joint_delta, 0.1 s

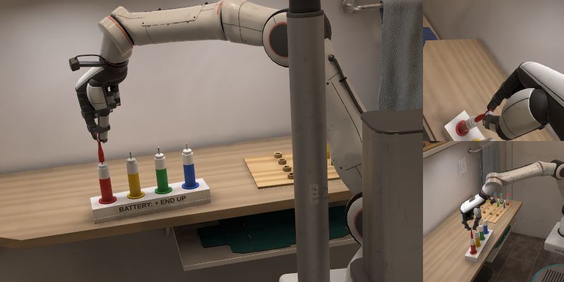R joints -55 21 74 -31 58 11, 493 567 220, 1 1 -100, 82 57 2, 1, tips 22 52 177, 24 83 178, 10 64 89, -15 61 79, -31 59 72. Torso joints 406. Camera -913 320 639, 95 -2 -31, -4 -100 -8

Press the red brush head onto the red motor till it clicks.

R500501496499504497503t500499500i500501500m500500500r500500499l501500501
